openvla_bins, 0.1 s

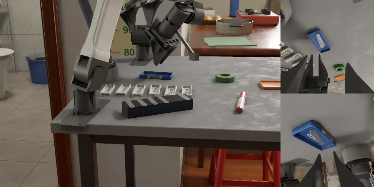R 63 -105 1264, -50 64 59, -57 27 -77, 24. L 1 -229 1325, 34 94 9, 77 -33 55, 73. Camera 360, -2 -95 -31

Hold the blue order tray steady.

123 123 120 128 135 131 207 128 128 128 128 128 128 248
